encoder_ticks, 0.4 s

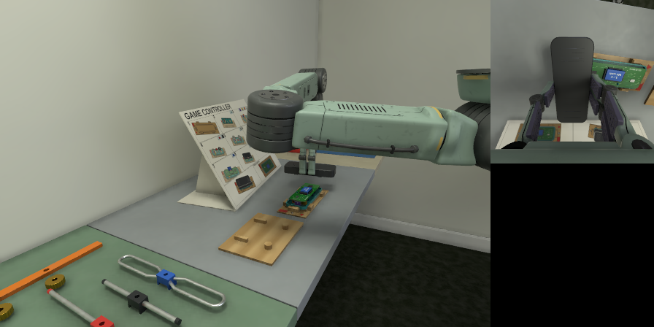R joints -31 95 78 117 81 98 86, 608 -200 82, 1 -1 -100, -13 99 -1, 57. Torso joints 616. Base. Camera 326 607 342, 52 -81 -28, -85 -53 -4
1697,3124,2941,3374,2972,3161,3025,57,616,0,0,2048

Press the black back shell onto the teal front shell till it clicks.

1622,3137,2943,3421,2951,3149,2606,48,618,0,0,2048
